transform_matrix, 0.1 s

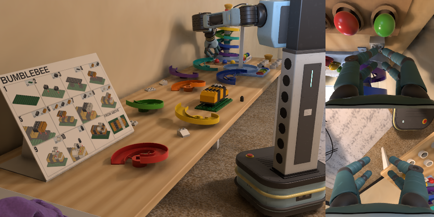R 306 -392 191, 2 1 -100, 0 100 1, 40, tips 18 -28 131, 19 28 131, -19 27 131, -19 -27 131. L 621 132 45, 37 -37 -85, 70 71 0, 8, tips 18 13 131, 19 -11 130, -19 -13 131, -19 13 131. Base. Camera -1695 1359 492, 89 -34 -30, -35 -94 0
right matrix: -1.000 0.001 0.019 0.306 0.001 1.000 0.007 -0.392 -0.019 0.007 -1.000 0.191; gripper: 0.040; thumb: 0.018 -0.028 0.131; index: 0.019 0.028 0.131; middle: -0.019 0.027 0.131; ring: -0.019 -0.027 0.131
left matrix: -0.606 0.701 0.375 0.621 0.598 0.713 -0.367 0.132 -0.525 0.002 -0.851 0.045; gripper: 0.008; thumb: 0.018 0.013 0.131; index: 0.019 -0.011 0.130; middle: -0.019 -0.013 0.131; ring: -0.019 0.013 0.131
base: 0.000 0.000 0.000

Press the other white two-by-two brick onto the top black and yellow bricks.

right matrix: -1.000 0.001 0.018 0.306 0.001 1.000 0.006 -0.392 -0.018 0.006 -1.000 0.191; gripper: 0.039
left matrix: -0.606 0.701 0.375 0.621 0.597 0.713 -0.367 0.131 -0.525 0.001 -0.851 0.043; gripper: 0.014; thumb: 0.018 0.012 0.131; index: 0.019 -0.019 0.133; middle: -0.019 -0.012 0.131; ring: -0.019 0.012 0.131
